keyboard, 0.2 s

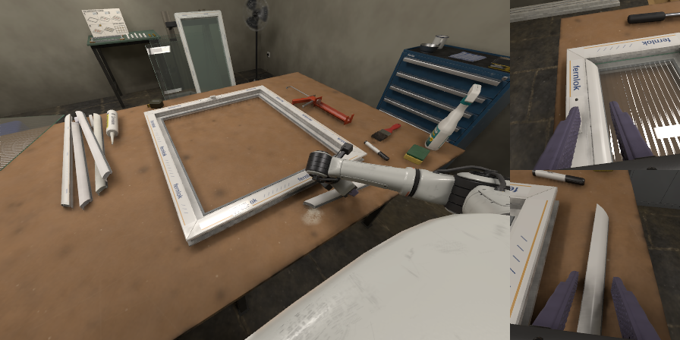R 339 538 457, 65 70 29, 41 0 -91, 49. L -790 447 -194, -62 70 -35, -50 -1 87, 44. Base. Head -30 45. Camera 562, 0 70 71, 100 0 0

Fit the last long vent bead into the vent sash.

R> x40
